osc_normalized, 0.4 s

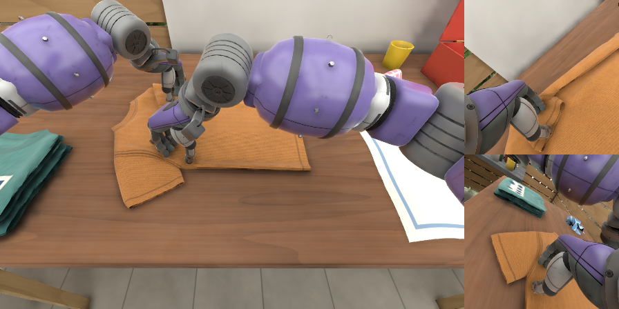R 503 111 16, 0 0 -100, 42 91 0, 36, tips 15 21 124, 21 72 126, 4 72 126, -13 73 122. L 702 146 19, 0 0 -100, -98 21 0, 32, tips 15 -23 124, 21 -70 125, 4 -70 125, -13 -71 122. Base. Head 0 49. Camera 209 0 350, 66 0 -75, 0 -100 0

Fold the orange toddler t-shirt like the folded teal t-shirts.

[0.000, 0.000, 0.000, 0.000, 0.000, 0.000, 0.22, 0.000, 0.000, 0.000, 0.007, 0.000, 0.003, 0.007, -0.002, -0.003, 0.000, 0.000, 0.000, 0.010, -0.002, -0.002, 0.000, 0.000, 0.000, 0.54, 0.000, -0.033, 0.000, 0.000, 0.031, 0.000, 0.000, 0.031, 0.000, 0.000, 0.036, 0.000, 0.000, 0.000, 0.000, 0.000, 0.000]
